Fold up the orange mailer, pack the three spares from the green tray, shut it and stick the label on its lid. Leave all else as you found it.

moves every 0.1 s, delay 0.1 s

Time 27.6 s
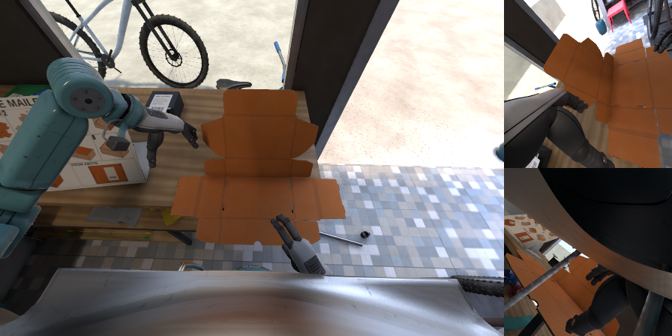C557 R520630281462565566468424556077t515501624i521593626m504593626e613589221 L451596323488599488430483431096t515512623i521395625m504393625e395581271 E501557

Le533527499
Le530522500
hold
hold
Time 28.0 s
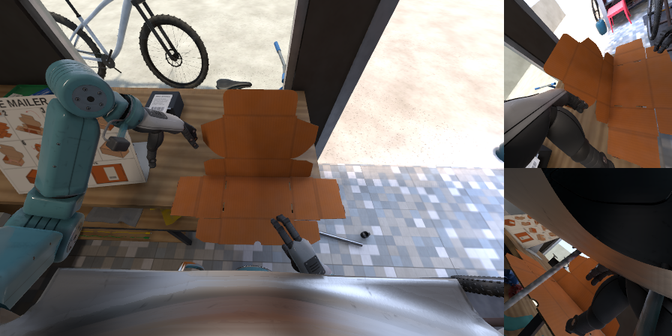C557 R520630281462565566468424556077t515501624i521593626m504593626e613589221 L451596323488599488430483431096t515512623i521395625m504393625e406590271 E501557

hold
hold
hold
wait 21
R501503497502500501500 L513510497501509498500t500489502i500504501m500504500e496499497
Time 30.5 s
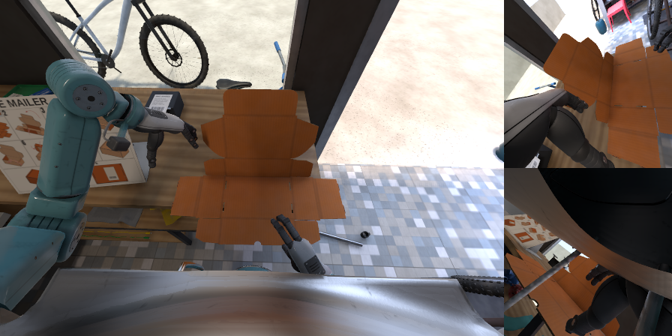C557 R520630281462565566468424556077t515501624i521593626m504593626e613589221 L451596323488599488430483431096t515512623i521395625m504393625e406590271 E501557

R503506494505500503500 L526519494502519496500t500488502i500510501m500510500e491497495
R503508492506500503500 L531523493502523495500i500510500m500512500e493498496
R502509493505500503500 L530523493502524495500t500492501i500502500m500501500
R501511496503500502500 L531523493502524495500t500498500i500497499m500501500
